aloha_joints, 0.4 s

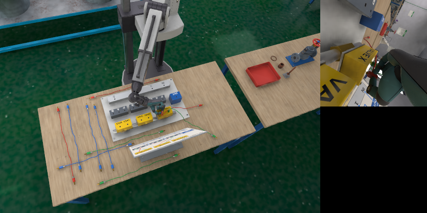R joints 33 75 187 -107 87 -5, 724 -183 945, 89 31 -34, -35 94 -5, 0, tips 17 36 104, 19 58 104, 7 32 70, -8 29 64, -17 31 57. Torso joints 708. Base. Camera 1229 -518 2276, -38 23 -90, 35 93 9
[0.570, 1.303, 0.187, -1.875, 1.510, -0.087, 0.00, 0.017, 0.036, 0.104, 0.019, 0.058, 0.104, 0.007, 0.032, 0.070, -0.008, 0.029, 0.064, -0.017, 0.031, 0.057, 0.708, 0.000, 0.000, 0.000]

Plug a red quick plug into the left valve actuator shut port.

[0.569, 1.289, 0.190, -1.876, 1.506, -0.099, 0.00, 0.021, 0.055, 0.091, 0.023, 0.041, 0.092, 0.007, 0.032, 0.070, -0.008, 0.029, 0.063, -0.016, 0.031, 0.058, 0.708, 0.000, 0.000, 0.000]
